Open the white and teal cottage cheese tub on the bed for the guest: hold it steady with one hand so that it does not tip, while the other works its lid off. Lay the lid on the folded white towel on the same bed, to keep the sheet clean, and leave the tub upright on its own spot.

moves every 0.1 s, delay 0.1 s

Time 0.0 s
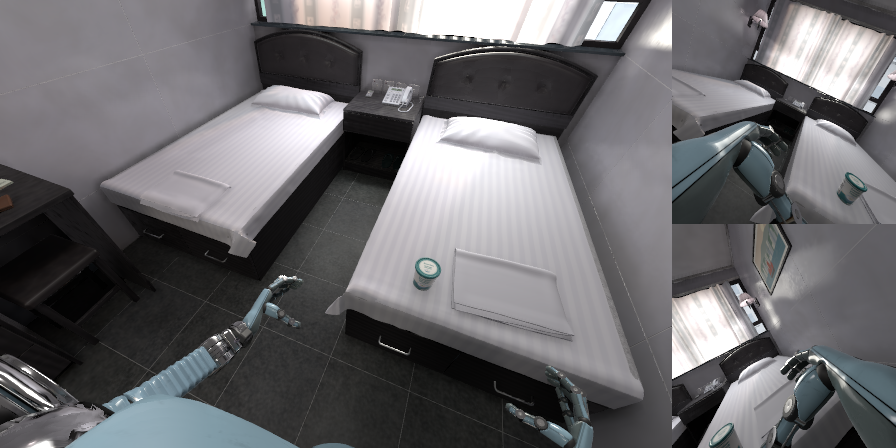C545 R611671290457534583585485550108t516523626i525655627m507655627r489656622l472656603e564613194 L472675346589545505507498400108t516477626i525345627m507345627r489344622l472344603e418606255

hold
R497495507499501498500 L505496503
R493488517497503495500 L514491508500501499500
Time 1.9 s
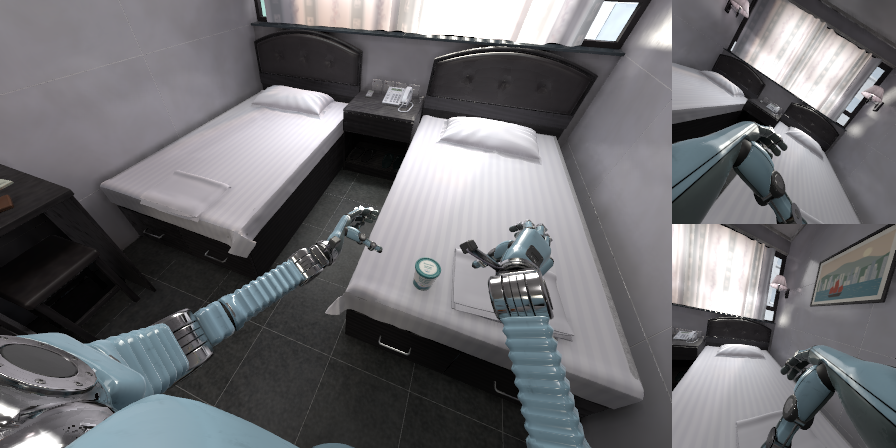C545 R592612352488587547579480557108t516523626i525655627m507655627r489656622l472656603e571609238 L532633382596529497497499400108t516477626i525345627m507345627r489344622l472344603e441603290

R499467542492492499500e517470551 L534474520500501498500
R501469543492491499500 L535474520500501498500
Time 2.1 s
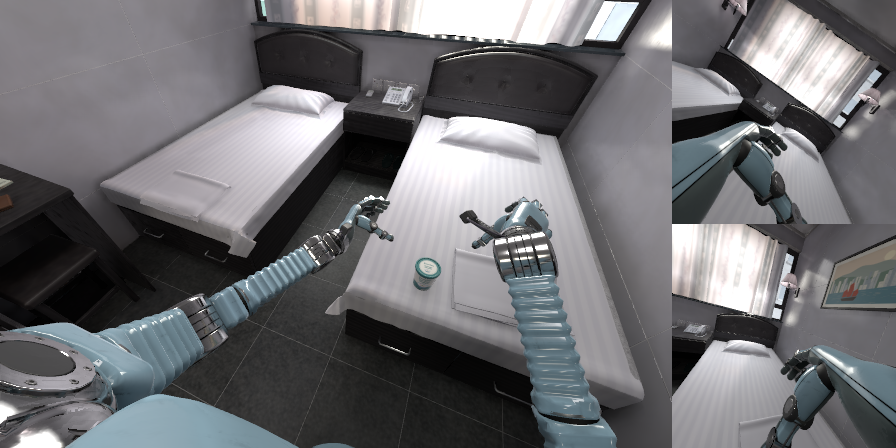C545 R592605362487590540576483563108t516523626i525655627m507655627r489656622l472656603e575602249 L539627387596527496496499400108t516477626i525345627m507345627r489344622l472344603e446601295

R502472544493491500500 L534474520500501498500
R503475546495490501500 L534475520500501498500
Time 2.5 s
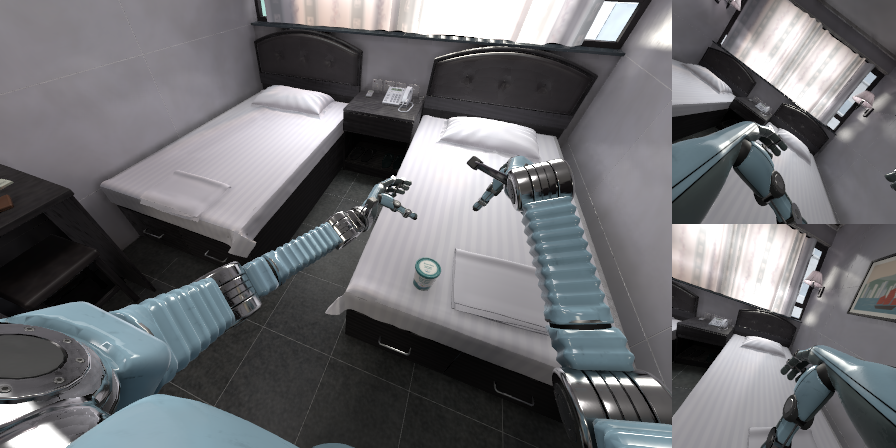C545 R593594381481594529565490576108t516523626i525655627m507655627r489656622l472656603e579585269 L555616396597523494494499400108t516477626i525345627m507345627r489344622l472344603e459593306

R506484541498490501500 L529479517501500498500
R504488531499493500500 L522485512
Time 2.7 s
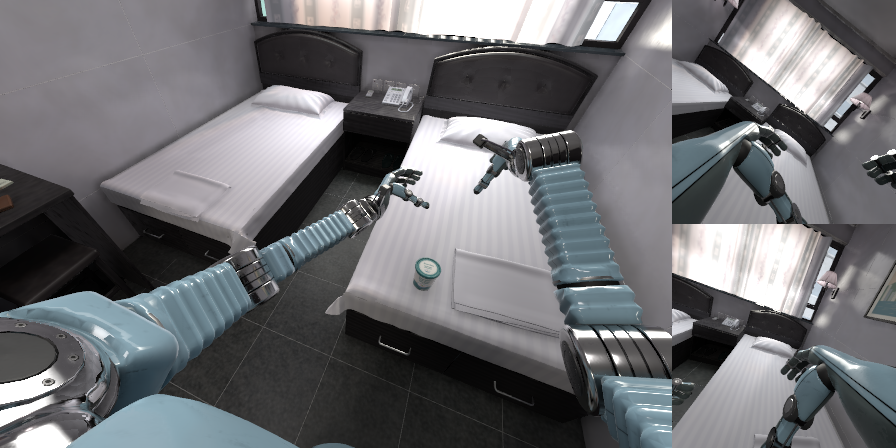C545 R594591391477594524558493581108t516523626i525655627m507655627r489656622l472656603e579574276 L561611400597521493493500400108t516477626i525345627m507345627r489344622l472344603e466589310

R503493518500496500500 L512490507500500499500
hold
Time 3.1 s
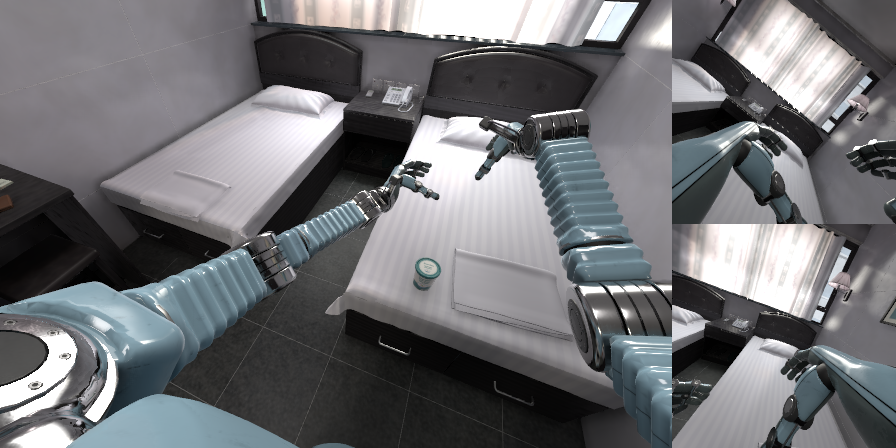C545 R594589395476594523555494583108t516523626i525655627m507655627r489656622l472656603e579568280 L565608402598521493493500400108t516477626i525345627m507345627r489344622l472344603e470586311

R500501500
R500501500 L500501500
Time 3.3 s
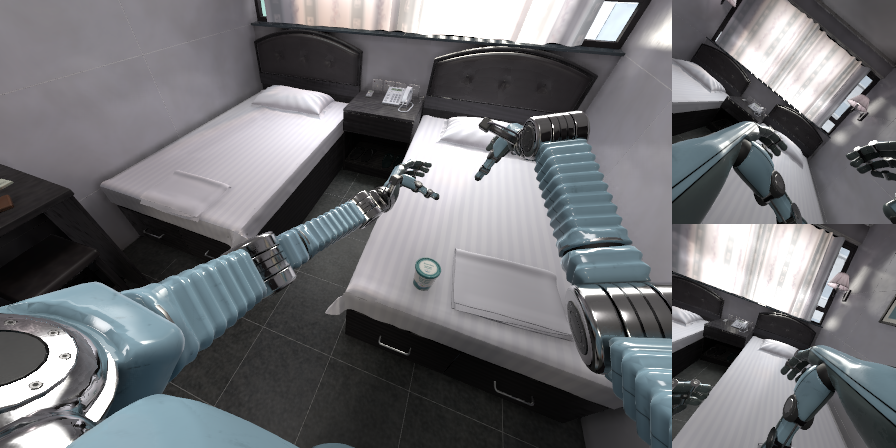C545 R594589395476594523555493583108t516523626i525655627m507655627r489656622l472656603e579568280 L565608402598521493493500400108t516477626i525345627m507345627r489344622l472344603e470586311

R500504500e501505500 L500503500e500505500
R500507500e500509500 L500506499e499509500
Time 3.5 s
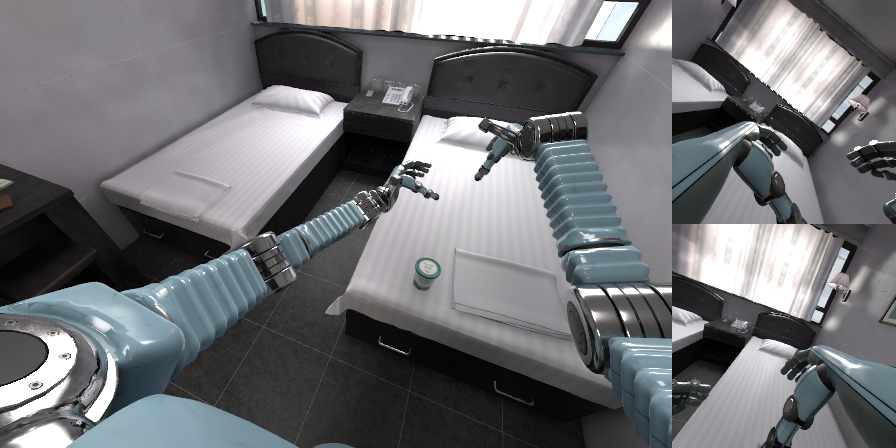C545 R594589395476594523555493583108t516523626i525655627m507655627r489656622l472656603e579569280 L565608402598521493493500400108t516477626i525345627m507345627r489344622l472344603e470586311

R500511500e500513501 L500511500e498512500
R499513500e500516501 L499513500e499515501
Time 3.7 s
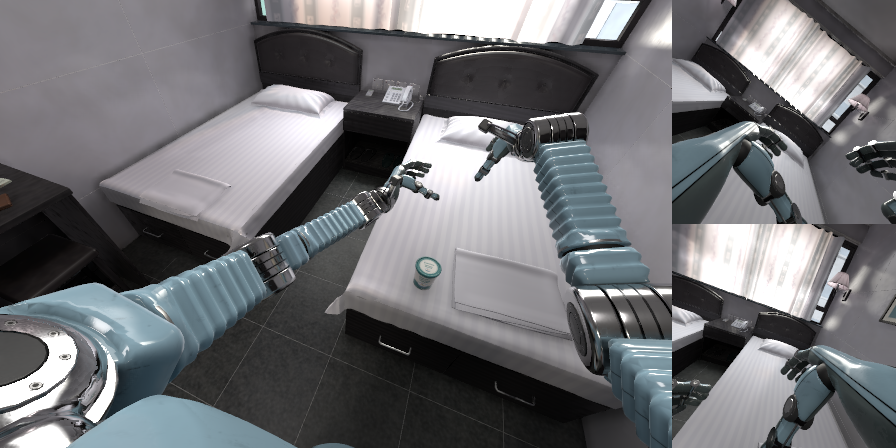C545 R594589395477594523555493583108t516523626i525655627m507655627r489656622l472656603e579569280 L565609401598521493493500400108t516477626i525345627m507345627r489344622l472344603e470586311

R500517499e500521501 L499517500e498519501
R500518500e500524501 L500519500e498522501
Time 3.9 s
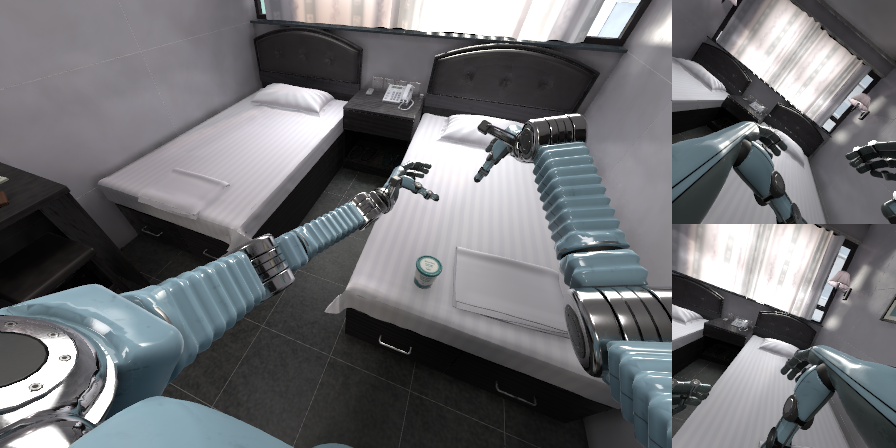C545 R594590394477594523555493583108t516523626i525655627m507655627r489656622l472656603e578570279 L564609401598521493493500400108t516477626i525345627m507345627r489344622l472344603e469587311

R500522500e500526501 L500522500e499525501
R500525500e500527501 L500525500e500525500
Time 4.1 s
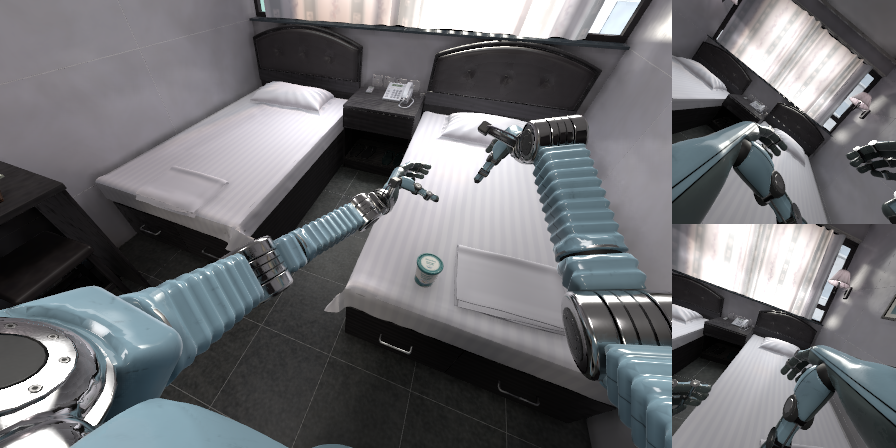C545 R594590394476594523555493583108t516523626i525655627m507655627r489656622l472656603e578571279 L564609400598521493493500400108t516477626i525345627m507345627r489344622l472344603e469588310

R500526500e500527501 L500526500e500525500
R500524500e500527501 L500524499e499526500
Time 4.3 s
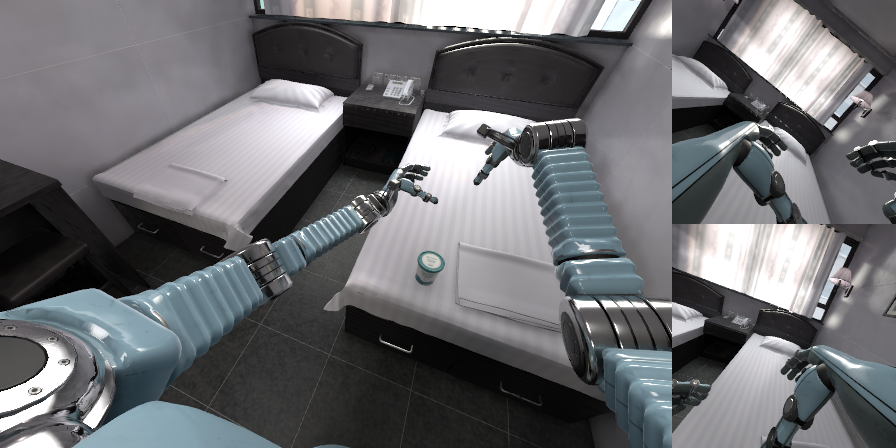C545 R593591393477594523555493583108t516523626i525655627m507655627r489656622l472656603e578572278 L563611399598521493493500400108t516477626i525345627m507345627r489344622l472344603e468589309

R500522499e501526501 L500521499e497526500
R499520499e502525502 L500519500e497525501
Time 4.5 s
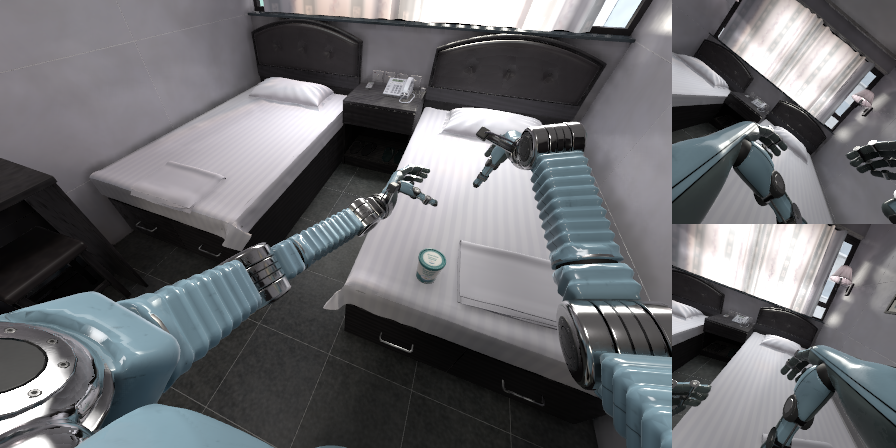C545 R593592391476594523555493583108t516523626i525655627m507655627r489656622l472656603e577574277 L563611397598521493493500400108t516477626i525345627m507345627r489344622l472344603e467590308

R500521500e501525502 L500521500e498525501
R500520500e501525502 L500521500e498526500
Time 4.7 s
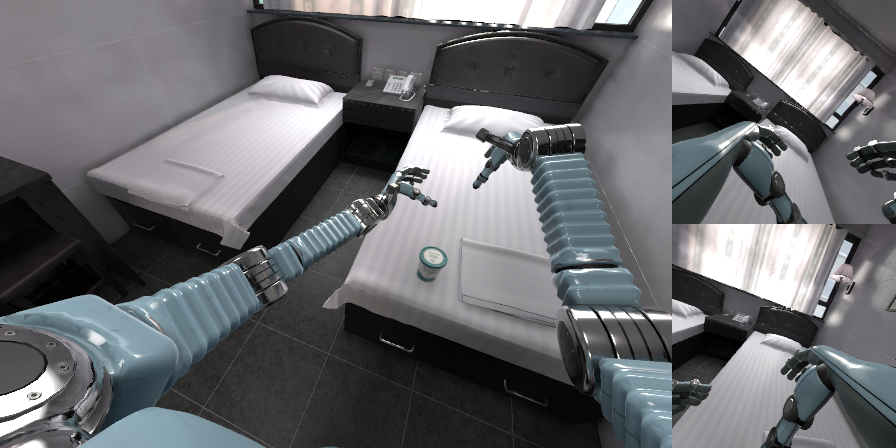C545 R592592390477594523555493583108t516523626i525655627m507655627r489656622l472656603e577575276 L562611396598521493493500400108t516477626i525345627m507345627r489344622l472344603e467591307

R500521500e501525502 L500520500499500500500e498526500
R500521500e501525502 L500520499e498526500
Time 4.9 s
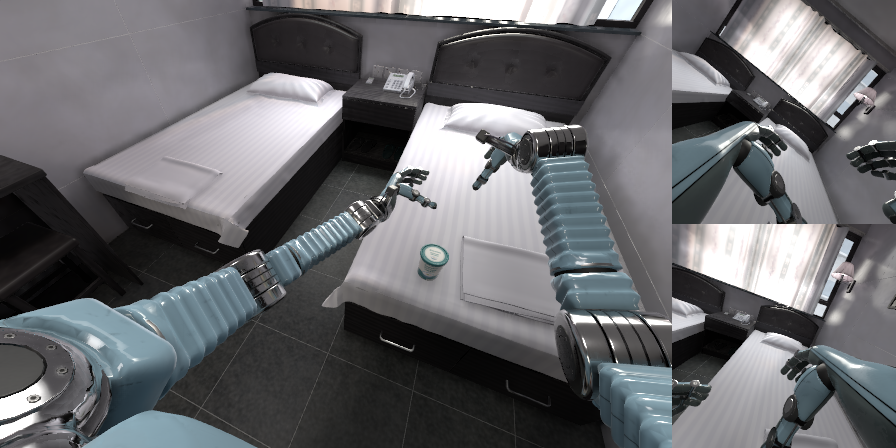C545 R592592389477594523555493583108t516523626i525655627m507655627r489656622l472656603e577576275 L562611395598521493493499400108t516477626i525345627m507345627r489344622l472344603e466592306

R500520500e502525502 L500521499e498526500
R499521499e502526502 L500522500e499526500
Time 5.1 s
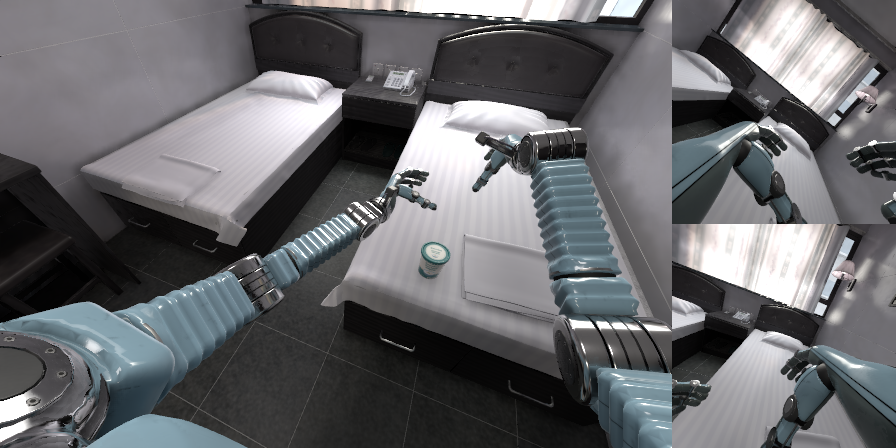C545 R591592388477594523555493583108t516523626i525655627m507655627r489656622l472656603e577577274 L561611394598521493493499400108t516477626i525345627m507345627r489344622l472344603e465593304

R500520499e502525502 L500520500e499526500
R500520500e501524503 L500519499e498526500
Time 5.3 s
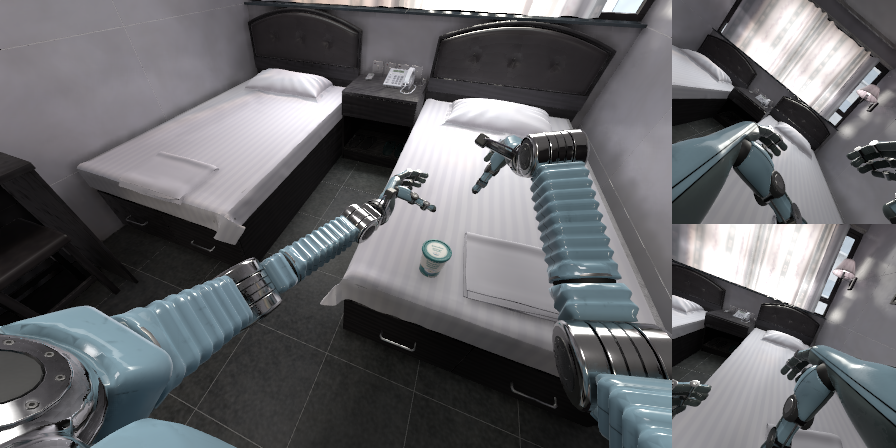C545 R591592386477594523555493583108t516523626i525655627m507655627r489656622l472656603e576578273 L561611392598521493493499400108t516477626i525345627m507345627r489344622l472344603e464594303

R500519500e501524503 L500519499e498526500
R499519500499500500500e502524503 L500519500e499526500
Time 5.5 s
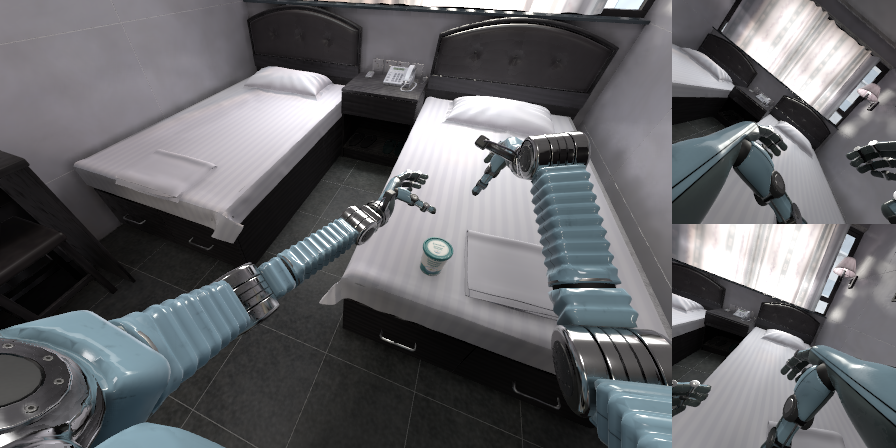C545 R590592385476594523555493583108t516523626i525655627m507655627r489656622l472656603e576579272 L560611391598521493493499400108t516477626i525345627m507345627r489344622l472344603e463595301

R500520500e502525503 L500519500e499526500
R500521500e502526502 L500521500e499527500
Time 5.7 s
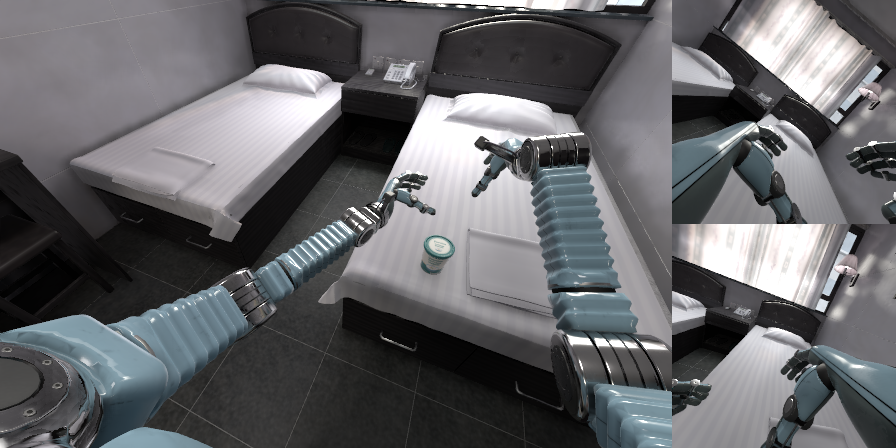C545 R589592383477595523555494583108t516523626i525655627m507655627r489656622l472656603e576580271 L559611389598521493493499400108t516477626i525345627m507345627r489344622l472344603e462596300

R500521499e502527502 L500521500e499527500
R500520499e502527503 L500520499e499527500
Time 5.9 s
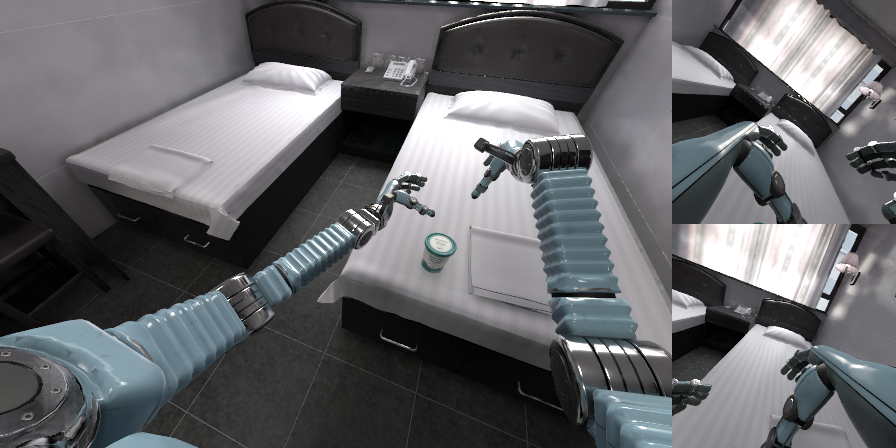C545 R588592381477595522555494583108t516523626i525655627m507655627r489656622l472656603e576582269 L559611387598521493493499400108t516477626i525345627m507345627r489344622l472344603e461598298

R500520500e502527503 L500520499e500527499
R500520500e502526503 L500521500e500527499
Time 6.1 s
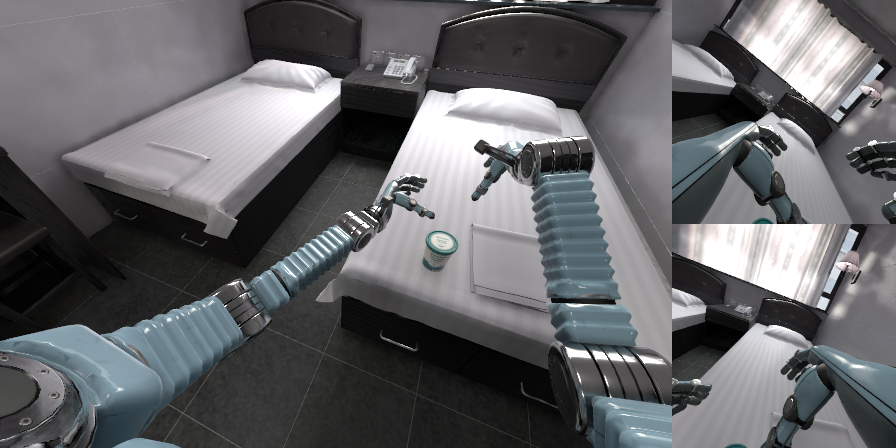C545 R588592379477595522555494583108t516523626i525655627m507655627r489656622l472656603e575583268 L558611385598521493493499400108t516477626i525345627m507345627r489344622l472344603e460599296

R500519500e502526503 L500520500e500527500
R500521500e502527503 L500520500500500500500e499527500
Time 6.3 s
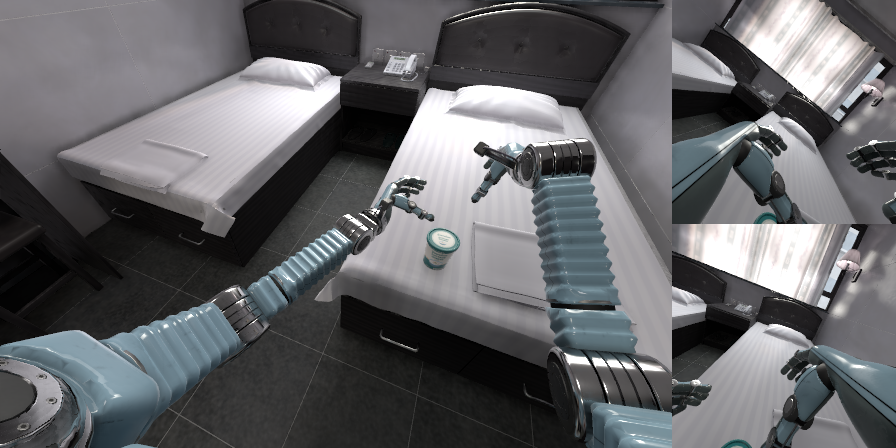C545 R587591377477595523555494583108t516523626i525655627m507655627r489656622l472656603e575584267 L557611383598521493493499400108t516477626i525345627m507345627r489344622l472344603e459600294

R500522500e502528503 L500522499e500527499
R500520500e502527503 L500519499e500527499
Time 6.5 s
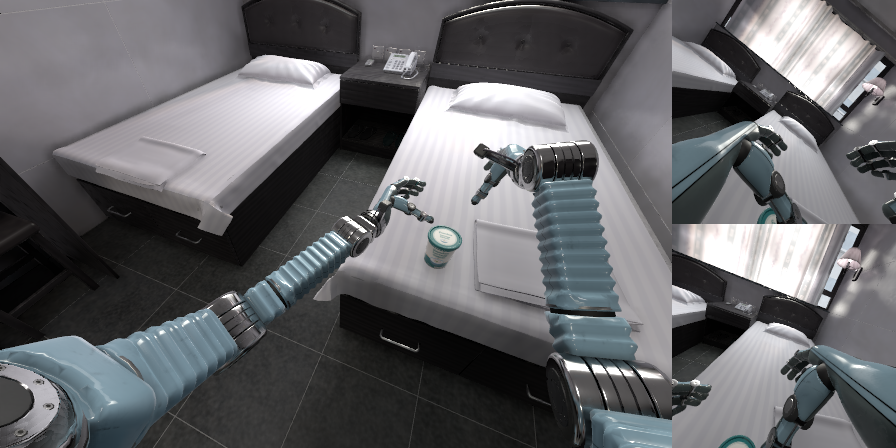C545 R586592375477595522555494583108t516523626i525655627m507655627r489656622l472656603e574585265 L556611381597521493493499400108t516477626i525345627m507345627r489344622l472344603e459601291

R500519499e502526504 L500518500e500527499
R500519499e502527504 L500520500e501527500
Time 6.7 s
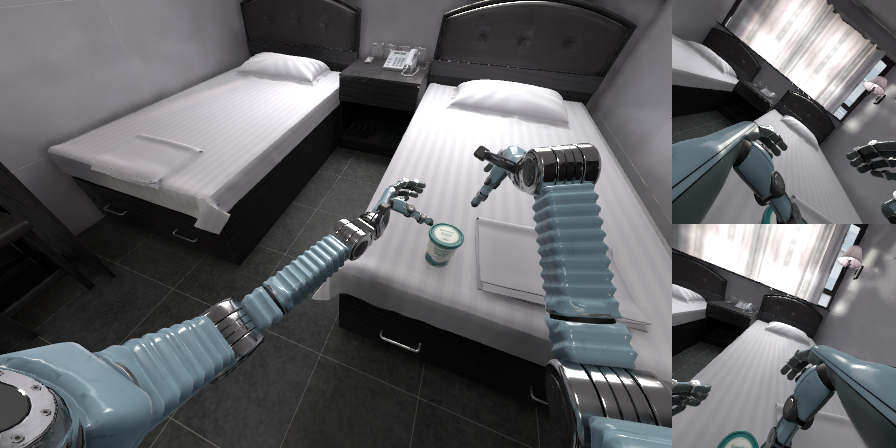C545 R585591373477595523555494583108t516523626i525655627m507655627r489656622l472656603e574586264 L555610379597521493493499400108t516477626i525345627m507345627r489344622l472344603e458603289

R500522500e502527504 L500522500e500527499
R500520500e502526504 L500520499e501527499
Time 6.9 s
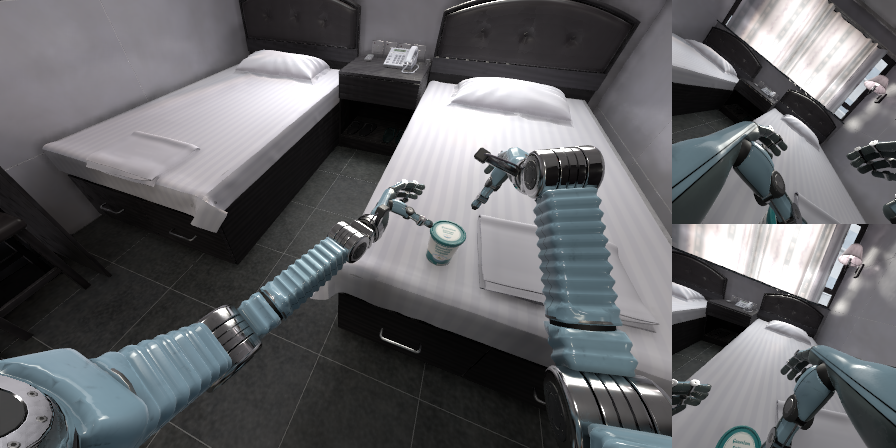C545 R584591371477595522555494583108t516523626i525655627m507655627r489656622l472656603e573587262 L554610377597521493493499400108t516477626i525345627m507345627r489344622l472344603e457604287

R500519500e501526504 L500519499e501527499
R500519500e501526504 L500519500e501526499
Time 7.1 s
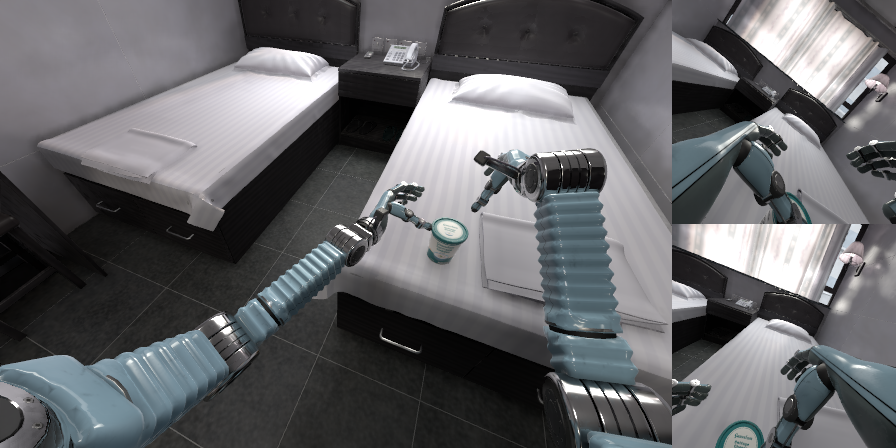C545 R584590369477595523555494583108t516523626i525655627m507655627r489656622l472656603e573588261 L553610374598521493493499400108t516477626i525345627m507345627r489344622l472344603e456605284

R499519500e501526504 L500519500e501526499
R499519500e501526504 L500518500e501526499
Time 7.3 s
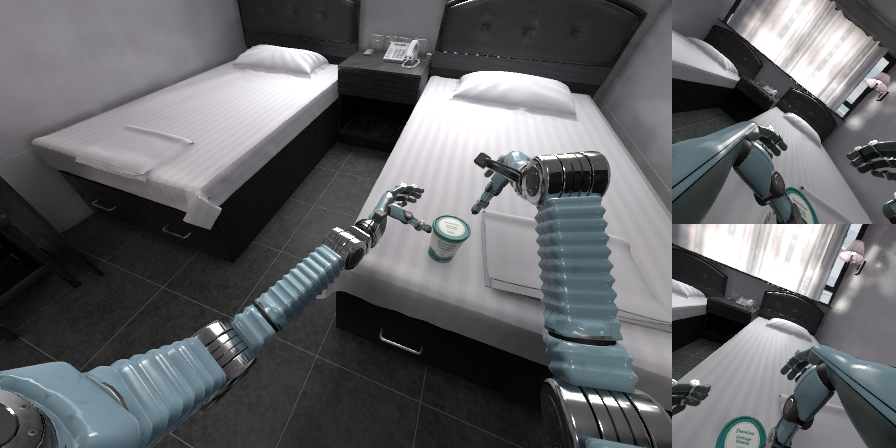C545 R582590366477595523555494583108t516523626i525655627m507655627r489656622l472656603e572589260 L553609372598521493493499400108t516477626i525345627m507345627r489344622l472344603e456606282

R500519499e501526504 L500519499e501526499
R500518499e501526504 L500519499e502526498
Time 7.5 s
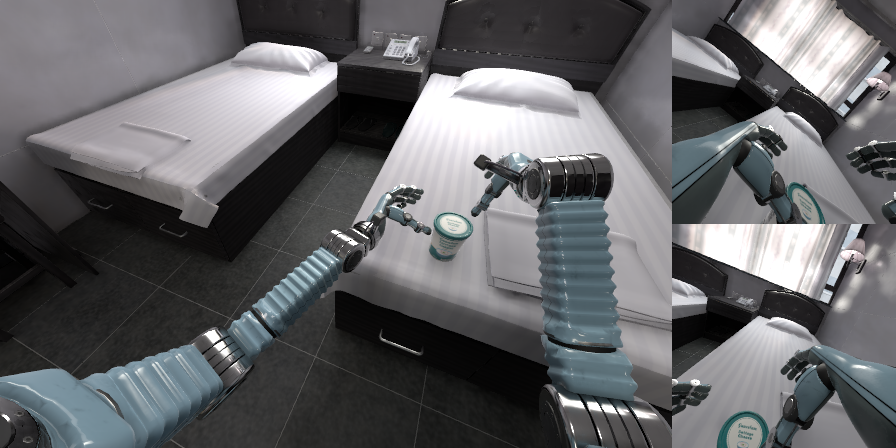C545 R582590364477595522555494583108t516523626i525655627m507655627r489656622l472656603e571590258 L552609370597521493493499400108t516477626i525345627m507345627r489344622l472344603e455607279

R499517500e501525505 L500517500e503526498
R500515500e502524506 L500514500501500500500e503526499
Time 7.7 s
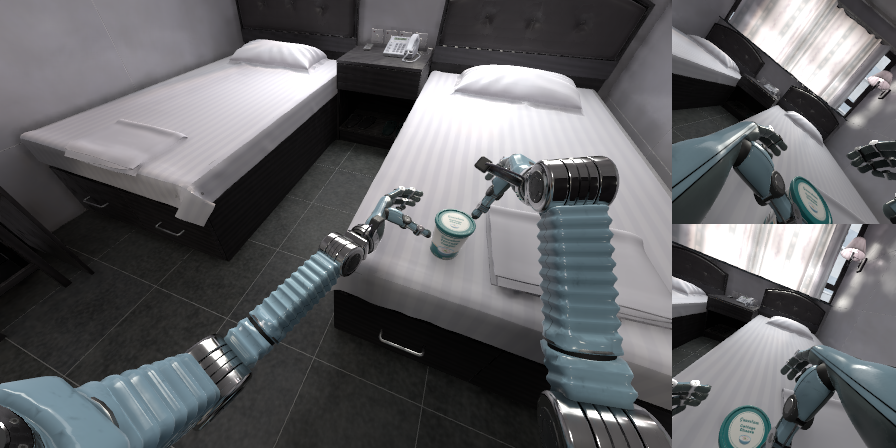C545 R580589361477595523555494583108t516523626i525655627m507655627r489656622l472656603e570591257 L551608367597521493493499400108t516477626i525345627m507345627r489344622l472344603e455608277

R500511500501500500500e502522506 L500511500e503524499
R500507499e500516505 L500507500e503518499
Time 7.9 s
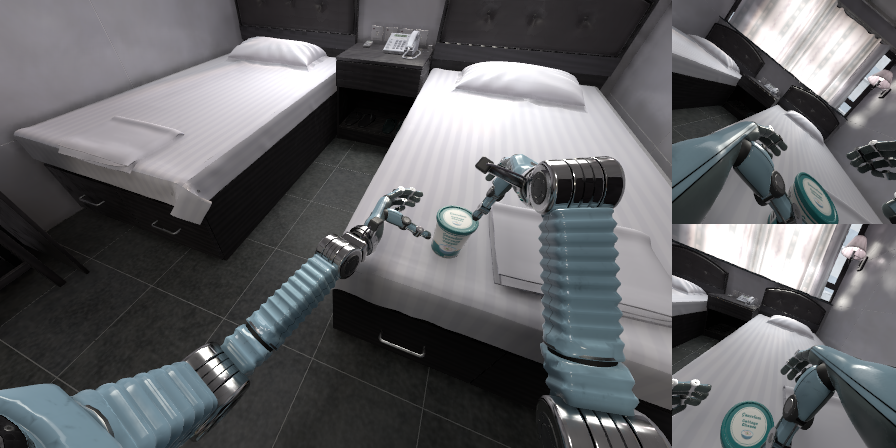C545 R579587359477594523555493583108t516523626i525655627m507655627r489656622l472656603e570591256 L550606365597522493493499400108t516477626i525345627m507345627r489344622l472344603e454609274

R500504499e499510503 L500504499e502510498
Re498504501 L500501499501500499500e502504498
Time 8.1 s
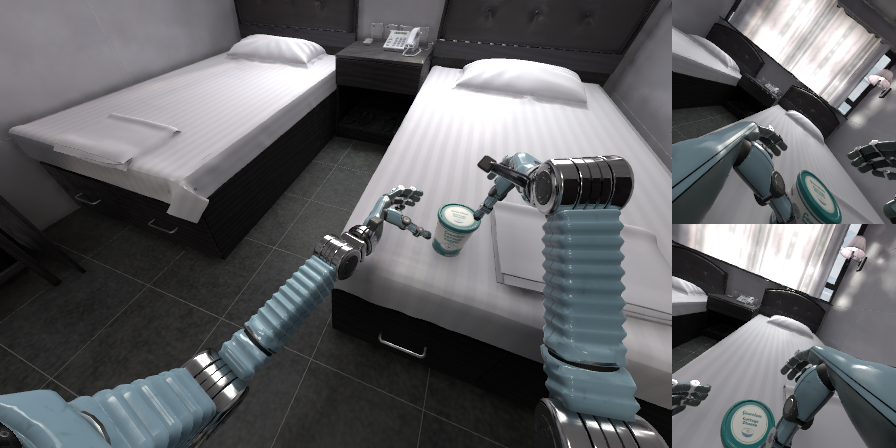C545 R579585358477594524555493583108t516523626i525655627m507655627r489656622l472656603e569592256 L549604364597521493493500400108t516477626i525345627m507345627r489344622l472344603e455609273

L500501500
hold
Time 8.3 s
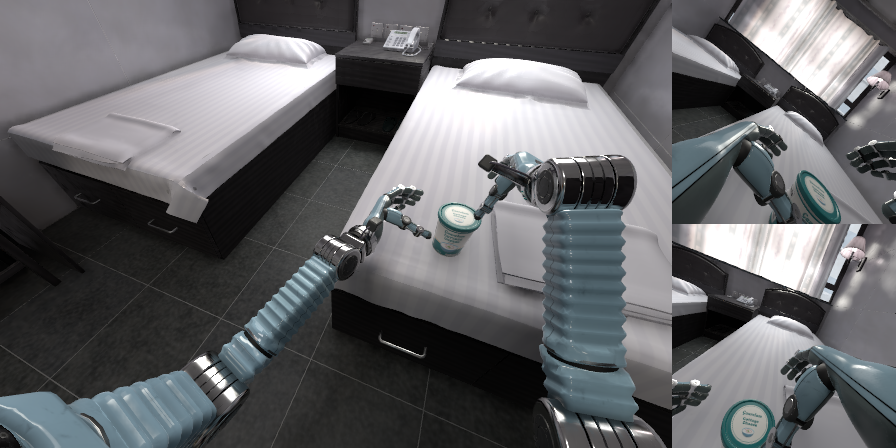C545 R579585358477594524555493583108t516523626i525655627m507655627r489656622l472656603e569592256 L549604364598521494493500400108t516477626i525345627m507345627r489344622l472344603e455609272

hold
hold
R499501500 L501501499t500499500i500501500m500501500r500501500l500501501
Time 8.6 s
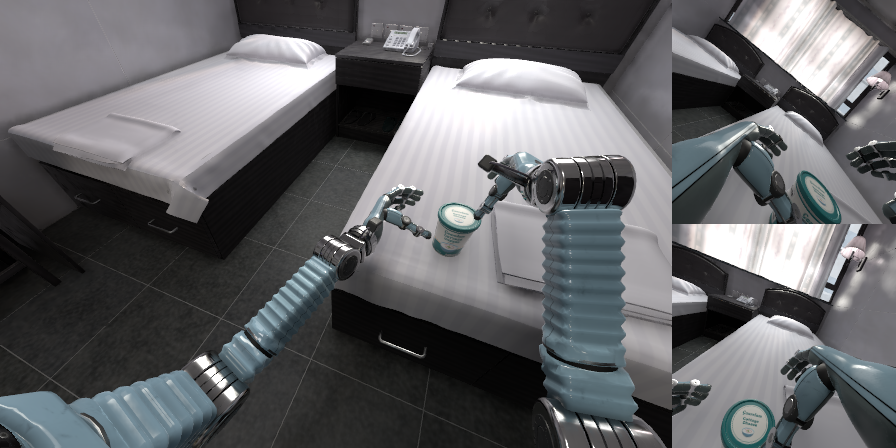C545 R579585358477594523555493583108t516523626i525655627m507655627r489656622l472656603e569592256 L549605364598521494493500400108t516477626i525345627m507345627r489344622l472344603e455609272

R497504501 L506508499r500503500
R496507503 L512517500t500495501i500504501m500502500
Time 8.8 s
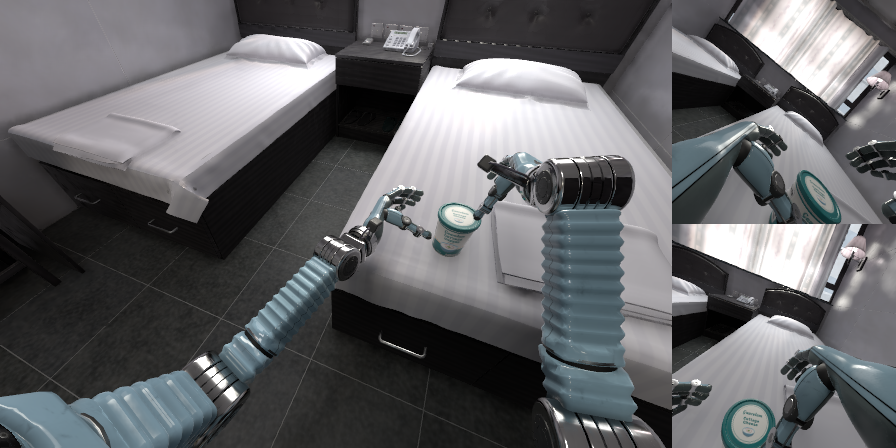C545 R579586358477594523555493583108t516523626i525655627m507655627r489656622l472656603e569592256 L550606364598521494493500400108t516476626i525346627m507345627r489345622l472345604e456609272

R494511505 L519523500t500498500i500501500m500501500
R493512506 L523524499t500495501i500504501m500502500
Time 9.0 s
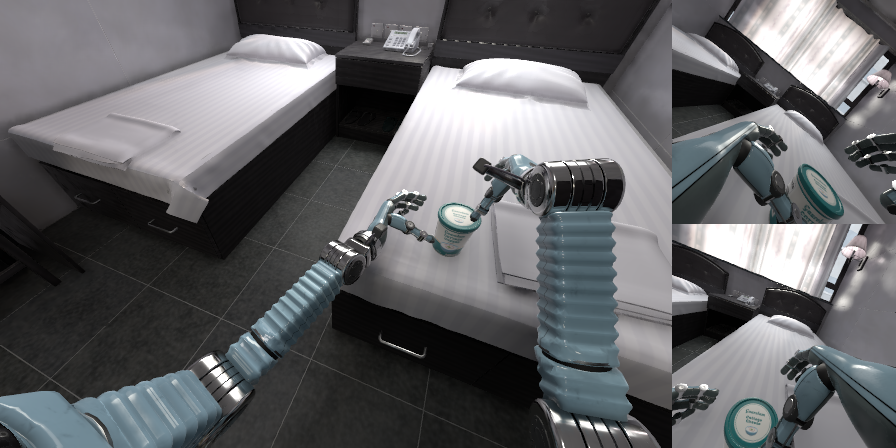C545 R577588359477594523555493583108t516523626i525655627m507655627r489656622l472656603e568592256 L554611364598521493493500400108t516474627i525348628m506346627r489347622l472345604e459609273

R493513506 L526521498t500501500i500501500m500501500
R493513505 L527515498i500500499
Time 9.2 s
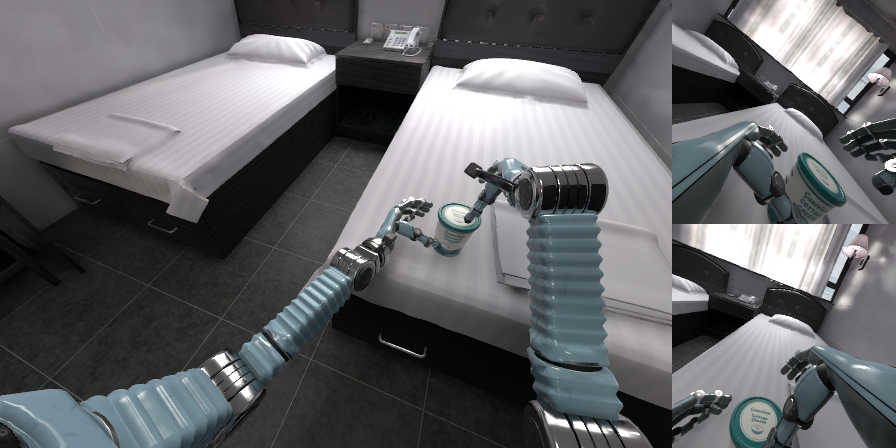C545 R576591361477594523555493583108t516523626i525655627m507655627r489656622l472656603e566593256 L560616364598520493493501400108t516472627i525349628m506347627r489347622l472345604e463608273

R492513505 L526510498i500499499
R493512505 L524507498
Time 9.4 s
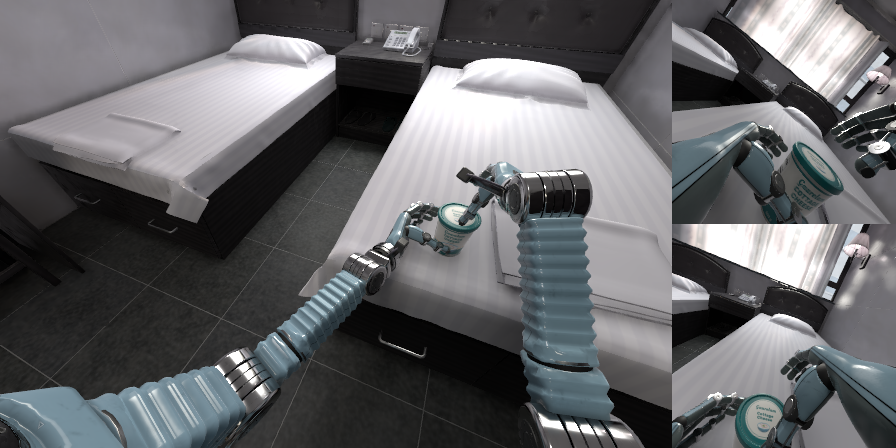C545 R574594362477594523555493583108t516523626i525655627m507655627r489656622l472656603e565594255 L566618364598521493493501400108t516474627i525348627m506347627r489347622l472345604e469607273

R494510505e500502499 L520505499
R496507503e504500498 L515504499
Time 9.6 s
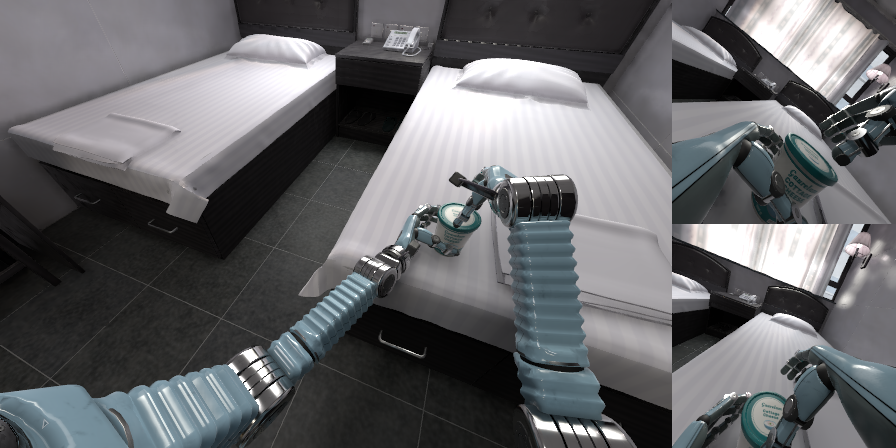C545 R573596363477594523555493583108t516523626i525655627m507655627r489656622l472656603e565594255 L571619363598520493493500400108t516475627i525348627m506347627r489347622l472345604e473606274

R498503501 L509503499
L503500499
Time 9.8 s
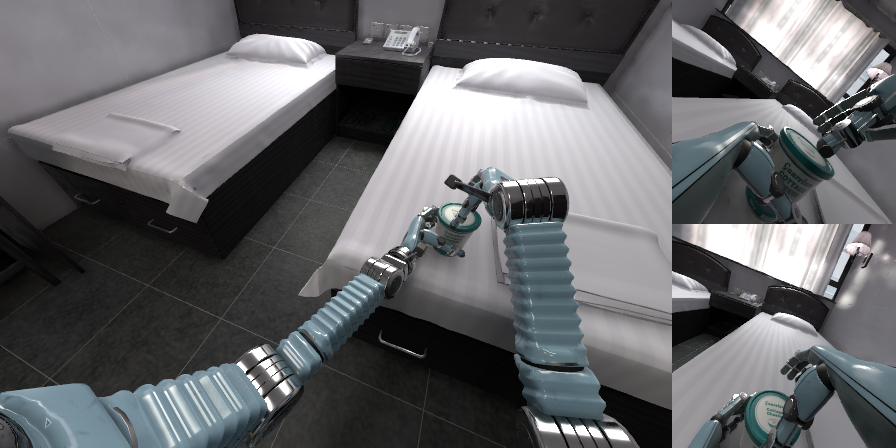C545 R572597363477594523555493583108t516523626i525655627m507655627r489656622l472656603e565594255 L573620363598521493493501400108t516475627i525348627m506347627r489347622l472345604e475605274

hold
R500500500
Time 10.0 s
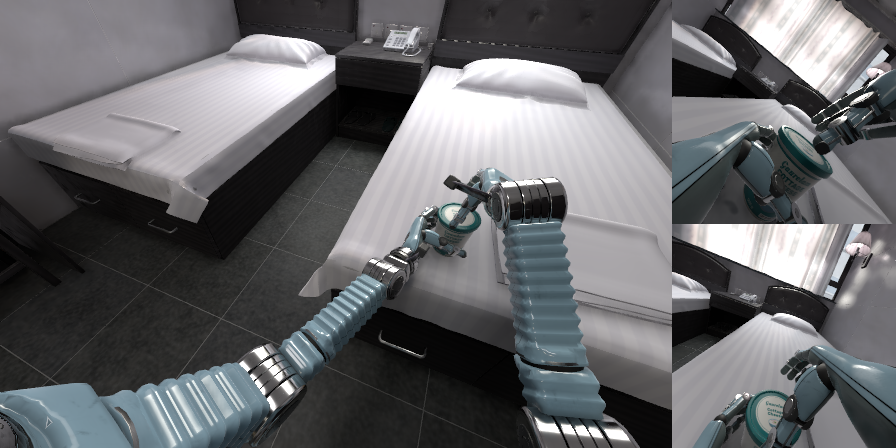C545 R572597363477594523555493583108t516523626i525655627m507655627r489656622l472656603e565594255 L573620363598521494493500400108t516475627i525348627m506347627r489347622l472345604e476605274

R500501500 Lt500497499i500505500m500505500r500505500l500503502
R500508500
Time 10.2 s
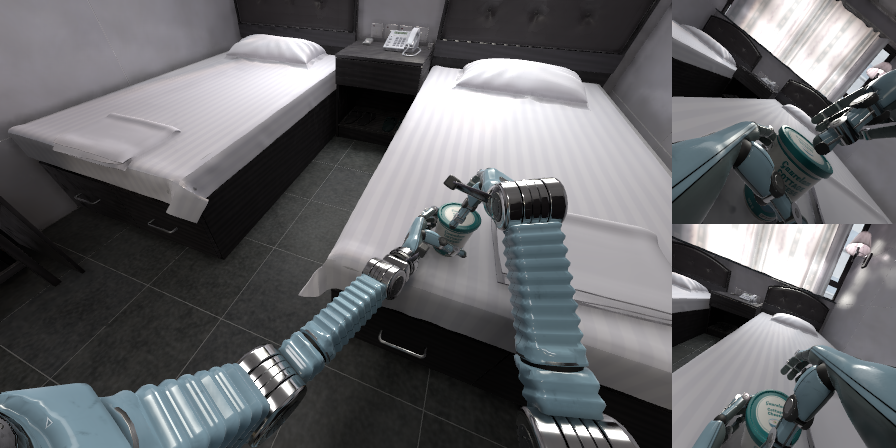C545 R572597364477594523555493583108t516523626i525655627m507655627r489656622l472656603e565594255 L573620363598521494493500400108t516474627i525349627m506348627r489348622l472346605e476606274

R500516499 Lt500496499i500505500m500505500r500505500
R500519499 Lt500497502i500506500m500505500r500505500l500505500
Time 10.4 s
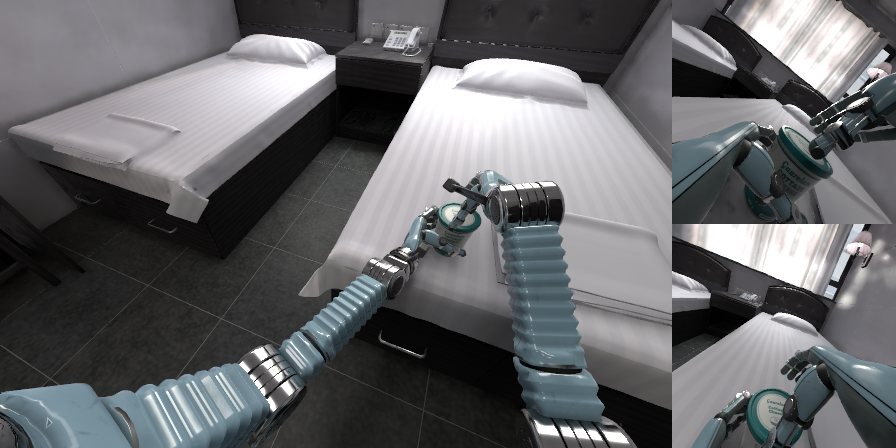C545 R572601363477594523555493583108t516523626i525655627m507655627r489656622l472656603e565595254 L573620363598521494493500400102t516471626i525353627m506352627r489352622l472348606e476605274

R500518500 Lt500496502m500505500r500505500l500505500
R500515500 Lt500496500i500506500m500505500r500505500l500504500
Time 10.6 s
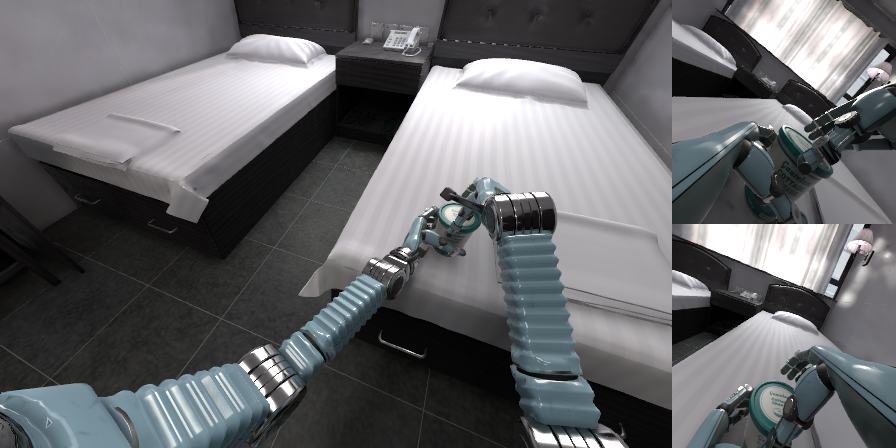C545 R572605364476594523555493583108t516523626i525655627m507655627r489656622l472656603e564597252 L573620363598521494493500400097t516470628i525357627m506355627r489355622l472353607e476606274

R500513499 Lt500494499i500506500m500505500r500505500l500504499
R500508499 Li500506500m500505500r500505500l500505500
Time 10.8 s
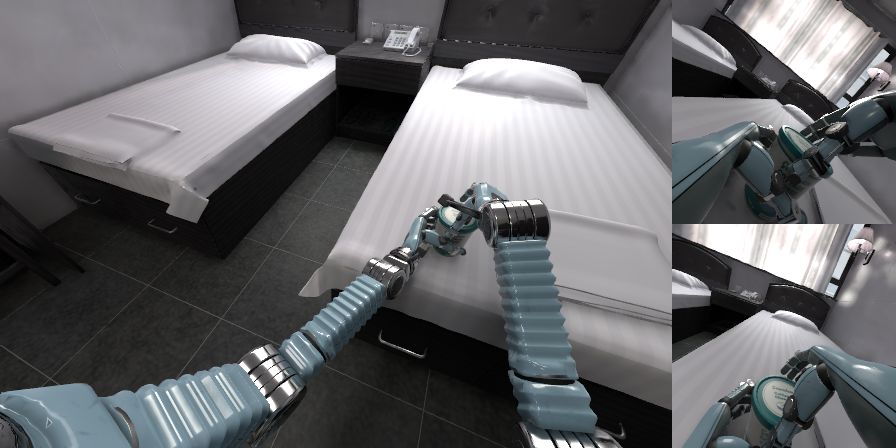C545 R572608363476594523555493583108t516523626i525655627m507655627r489656622l472656603e564598251 L573620363598521494493500400091t516467628i525360627m506358627r489358622l472354607e476605274

L500500500i500506500m500505500r500505500
Li500500501m500505500r500505500l500505500
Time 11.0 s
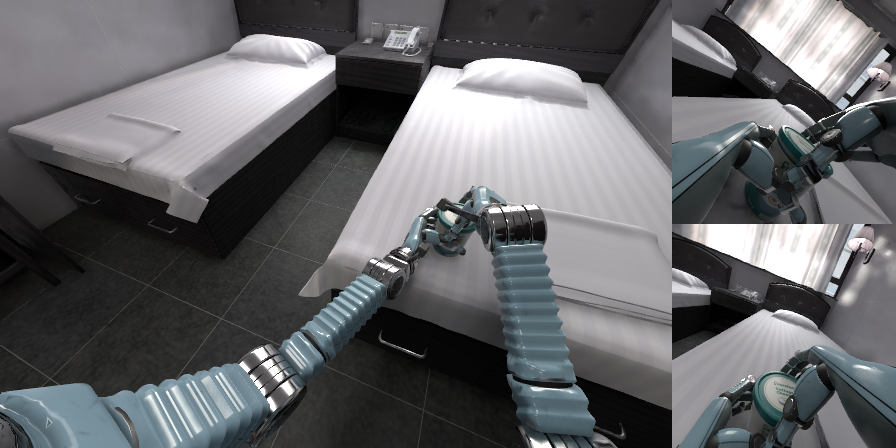C545 R573609363476594523555493583108t516523626i525655627m507655627r489656622l472656603e564598251 L573620363598521493493500400088t516466627i525362627m506361627r489361622l472358606e476605274

Lt500502499m500501500r500505500l500505500
Lt500496501i500505501m500502500r500501500l500505500
Lt500491502i500510501m500504500r500502501
